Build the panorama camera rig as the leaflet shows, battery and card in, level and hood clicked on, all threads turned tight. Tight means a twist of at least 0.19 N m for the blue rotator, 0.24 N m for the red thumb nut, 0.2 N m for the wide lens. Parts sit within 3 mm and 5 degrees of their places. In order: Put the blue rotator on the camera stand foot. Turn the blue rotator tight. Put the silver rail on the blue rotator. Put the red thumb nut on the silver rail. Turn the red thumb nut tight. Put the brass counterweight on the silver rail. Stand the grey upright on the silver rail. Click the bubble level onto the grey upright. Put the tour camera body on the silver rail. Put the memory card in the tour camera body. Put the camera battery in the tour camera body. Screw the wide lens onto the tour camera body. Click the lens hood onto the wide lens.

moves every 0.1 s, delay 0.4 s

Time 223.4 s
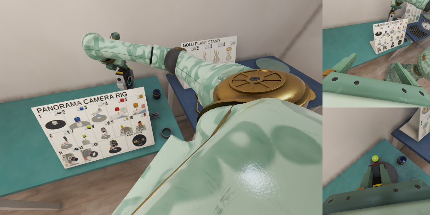C551 R449594394513577562597502477028e513563353 L365557233522565573595503469110e397551144 E446550

R500482498499501504500
R502477499497503507500
R510479505495507511500
R519487510493511514512
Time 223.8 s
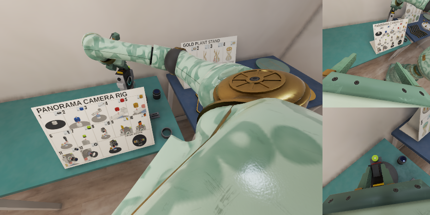C551 R449594394513578562597502477028e514563353 L365557233522565573595503469110e397551144 E446550

R529501512490516516500
R536515512488521517513
R539527510488524516500
R538535508488526514512
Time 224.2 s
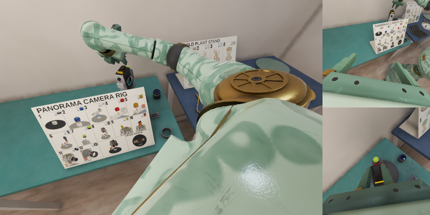C551 R451586395507582557595512471032e519559355 L365557233522565573595503469110e397551144 E446550

R535541506487526512500
R532543505487526511513
R530545503487525509500
R529546501487523507500
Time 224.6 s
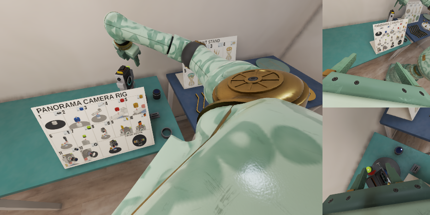C551 R466593399502591541576525441065e534561356 L365557233522565573595503469110e397551144 E446550

R527547500488520505500
R524547499488518504500
R520545499489516502500
R517540498491513500500
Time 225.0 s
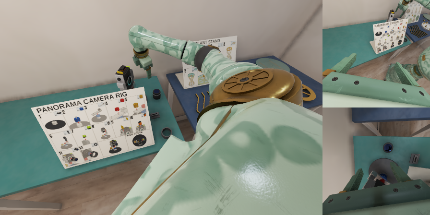C551 R479612401500597522545520413078e544564355 L365557233522565573595503469110e397551144 E446550

R512530498493509500500
R508519498496506500500
R503509499
hold
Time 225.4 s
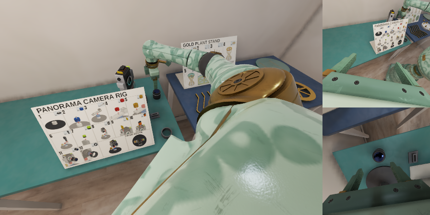C551 R488631401499600506521506402078e544569353 L365557233522565573595503469110e397551144 E446550

hold
hold
hold
hold
